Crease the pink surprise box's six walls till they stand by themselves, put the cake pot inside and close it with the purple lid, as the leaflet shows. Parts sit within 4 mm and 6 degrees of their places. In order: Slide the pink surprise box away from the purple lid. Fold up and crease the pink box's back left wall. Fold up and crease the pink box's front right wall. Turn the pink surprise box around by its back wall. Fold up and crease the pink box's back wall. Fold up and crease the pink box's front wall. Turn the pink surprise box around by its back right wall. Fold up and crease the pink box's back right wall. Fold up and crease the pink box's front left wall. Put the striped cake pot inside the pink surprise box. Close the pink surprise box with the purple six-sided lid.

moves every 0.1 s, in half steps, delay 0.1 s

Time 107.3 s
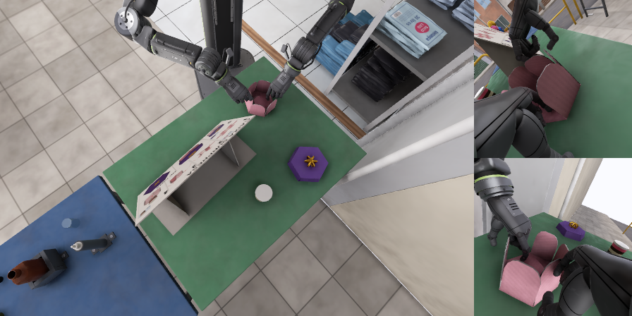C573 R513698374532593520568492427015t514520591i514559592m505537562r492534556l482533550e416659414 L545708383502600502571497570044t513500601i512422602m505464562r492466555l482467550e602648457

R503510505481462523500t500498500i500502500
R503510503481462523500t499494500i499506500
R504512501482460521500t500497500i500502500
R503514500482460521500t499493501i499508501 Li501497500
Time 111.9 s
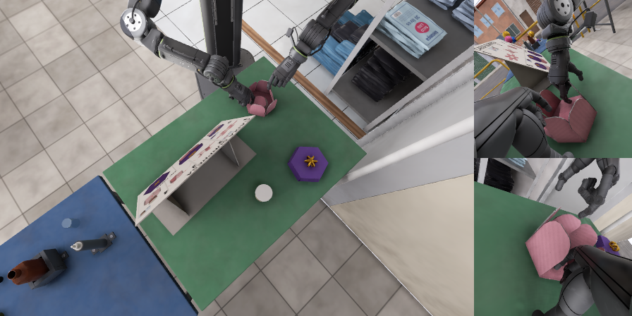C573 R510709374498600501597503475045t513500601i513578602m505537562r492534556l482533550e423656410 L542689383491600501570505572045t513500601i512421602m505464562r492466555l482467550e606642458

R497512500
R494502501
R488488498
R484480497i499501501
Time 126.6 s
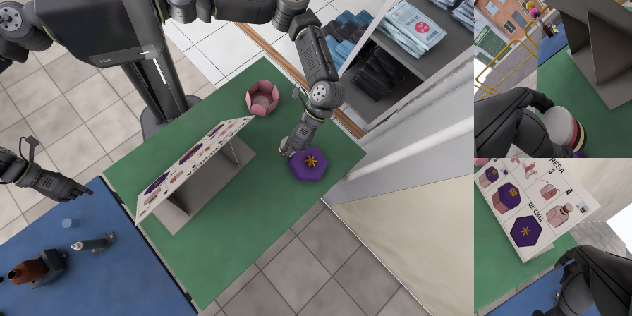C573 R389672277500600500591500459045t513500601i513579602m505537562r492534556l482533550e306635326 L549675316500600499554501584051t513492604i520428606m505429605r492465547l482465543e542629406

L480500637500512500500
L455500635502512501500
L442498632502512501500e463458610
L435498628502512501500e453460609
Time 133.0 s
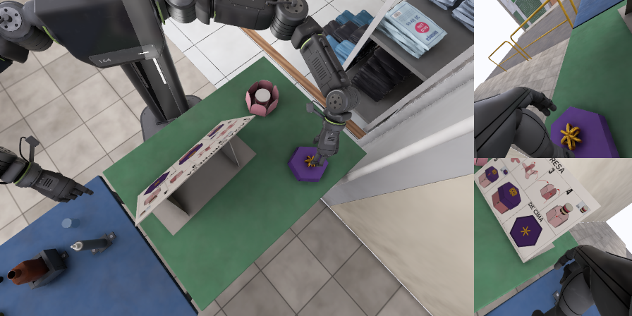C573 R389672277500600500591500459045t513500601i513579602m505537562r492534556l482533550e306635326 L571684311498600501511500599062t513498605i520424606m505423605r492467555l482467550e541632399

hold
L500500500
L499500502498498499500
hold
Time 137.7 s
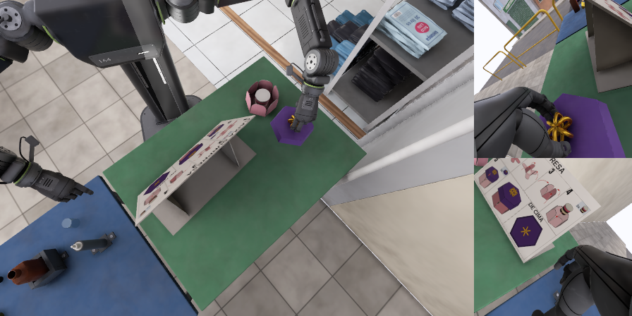C573 R389672278500600500591500459045t513500601i513579602m505537562r492534556l482533550e306635326 L554675335501600500519500598037t513487604i520437605m506437605r491465547l482465543e538621428

L461500553500510503500
L475500534500508503500
hold
hold
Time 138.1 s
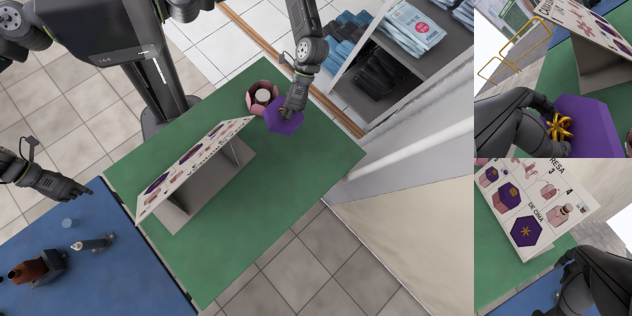C573 R389672278500600500591500459045t513500601i513579602m505537562r492534556l482533550e306635326 L547675345500600500526500597037t513487604i520437605m506437605r491465547l482465543e534618437

hold
hold
L485500524
L472500549500502500500
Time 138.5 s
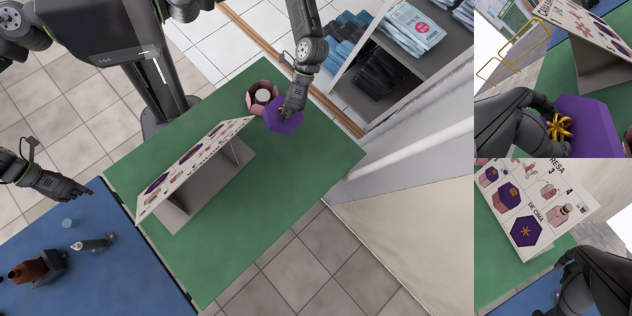C573 R389672277500600500591500459045t513500601i513579602m505537562r492534556l482533550e306635326 L547675346499600500526500597037t513487604i520436605m506437605r491465547l482465543e534618437

L455500579
L445500597500504500500
L439502608
L439502608502504501500e424482588
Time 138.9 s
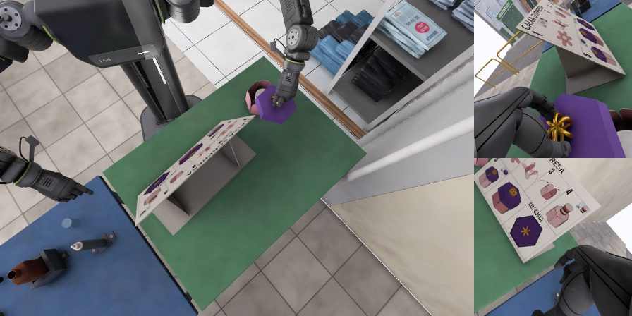C573 R389671278500600500591500459045t513500601i513579602m505537562r492534556l482533550e306635326 L539676359500600500527500596037t513487604i520437605m506437605r491465547l482465543e528615447

L449502585
L464502559502504501500
L482506531
L494514513
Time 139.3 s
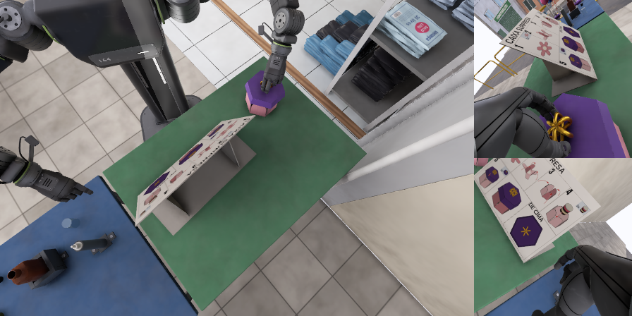C573 R389671278500600500591500459045t513500601i513579602m505537562r492534556l482533550e306635326 L531676373500600500529500596037t513487604i520437605m506437605r491465547l482465543e516612460

L499524504
L500534503
L499538502
L499538502
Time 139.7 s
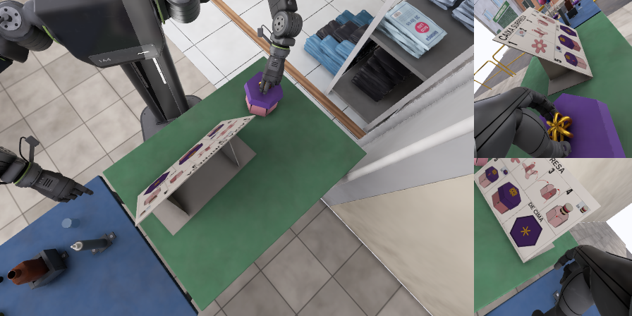C573 R389672277500600500591500459045t513500601i513579602m505537562r492534556l482533550e306635326 L531680373500600501530500595037t513487604i520437605m506437605r491465547l482465543e516612460

L499534502
L499528502
L499516502
hold
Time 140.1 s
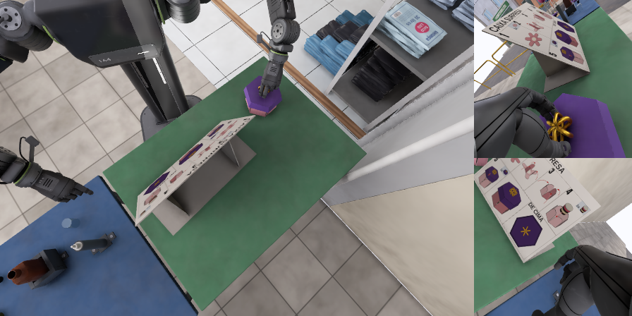C573 R389672277500600500591500459045t513500601i513579602m505537562r492534556l482533550e306635326 L531687373499600501530500595037t513487604i520437605m506437605r491465547l482465543e518613459

hold
Lt500491499i500504500m500505499r500499500
Lt500497500i500501500m500502500r500499500
Lt500501500i500499500m500499500r500501500
Lt500501500i500499500r500501500
Lt500502500i500498500m500498500
Lt500502500i500498500m500497500
Lt500504500i500496500m500495500
L499500502t500502500m500495500r500500501l500500501
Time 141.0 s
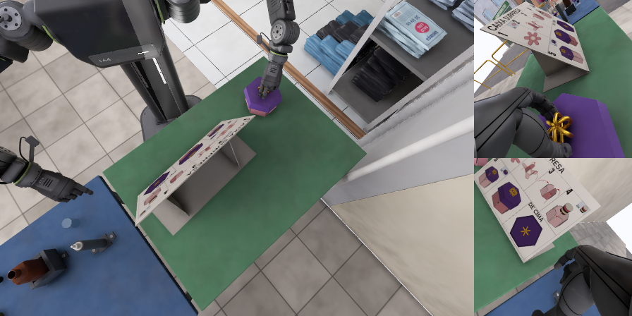C573 R389672277500600500591500459045t513500601i513579602m505537562r492534556l482533550e306635326 L531687373500600501530500595042t513490605i520434605m506435605r492465547l482465543e518614458

Li500497500r500500503l500501503
Lr500501503
L499496502t500502500i500497500m500498500r500501505l501501504
L499482504m500497500l500500503
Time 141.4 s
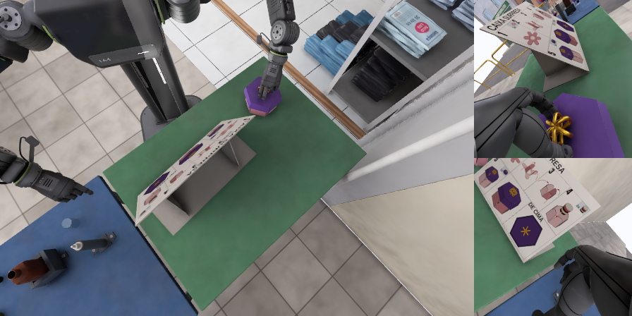C573 R389672277500600500591500459045t513500601i513579602m505537562r492534556l482533550e306635326 L531687373500600501530500595049t513492604i520431605m506430605r492465549l482466545e518614458

L498466506r500500504
L495454506i500499500r500500502l500500501
L499448507r500500502l500500501
L519442524
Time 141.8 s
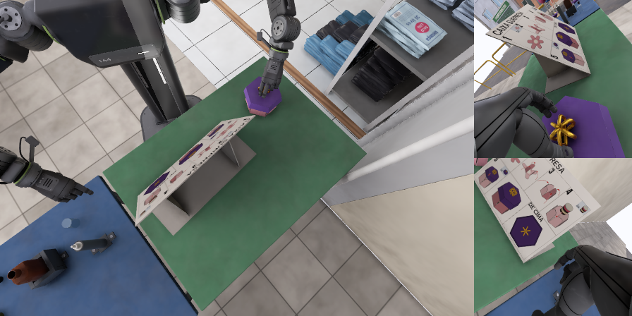C573 R389672277500600500591500459045t513500601i513579602m505537562r492534556l482533550e306635326 L531683374500600500530500596053t513493605i520428605m506428605r492466554l482466548e516613460

L545438543
L567448564
L578462575l501501501
L582478579
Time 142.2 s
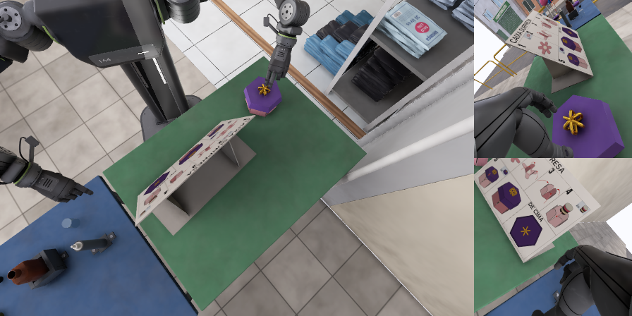C573 R389672277500600500591500459045t513500601i513579602m505537562r492534556l482533550e306635326 L535674378500600501530500596053t513494605i520428605m506427605r492466555l481466549e512612464

L582486579
L577492573
L568492565
L556494555
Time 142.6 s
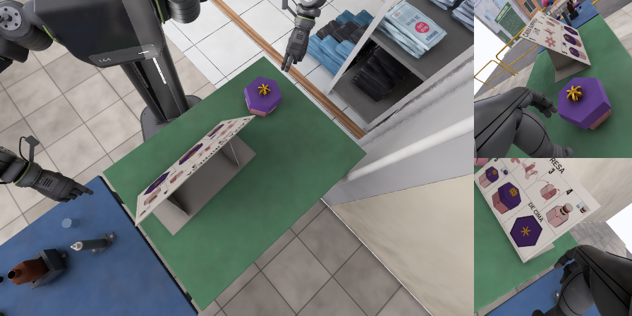C573 R389672278500600500591500459045t513500601i513579602m505537562r492534556l482533550e306635326 L551670393499600500530500595053t513494605i520428605m506427605r492466555l482467550e510615466

L544496544
L527498527
hold
hold
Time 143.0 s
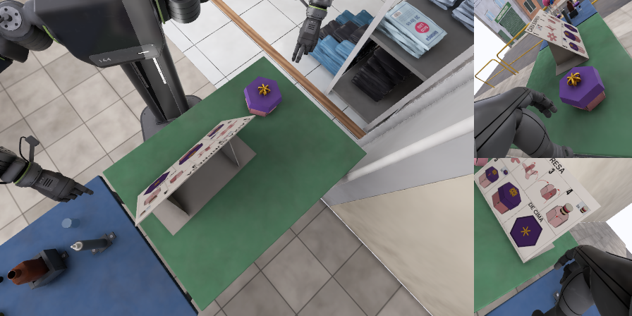C573 R389672278500600500591500459045t513500601i513579602m505537562r492534556l482533550e306635326 L559669401499600500530500595053t513494605i520428605m506427605r492466555l482467550e511616465

hold
hold
hold
hold
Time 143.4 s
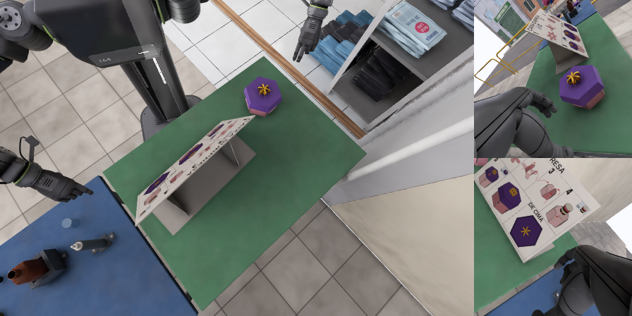C573 R389672278500600500591500459045t513500601i513579602m505537562r492534556l482533550e306635326 L560669401499600501530500595053t513494605i520428605m506427605r492466555l482467550e511616465

hold
hold
hold
hold
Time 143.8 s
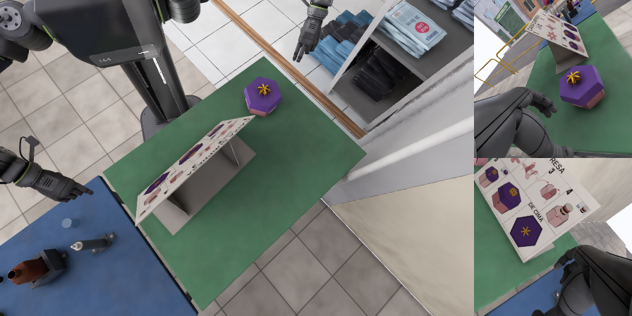C573 R389672278500600500591500459045t513500601i513579602m505537562r492534556l482533550e306635326 L560669401499600501530500595053t513494605i520428605m506427605r492466555l482467550e511616465

done
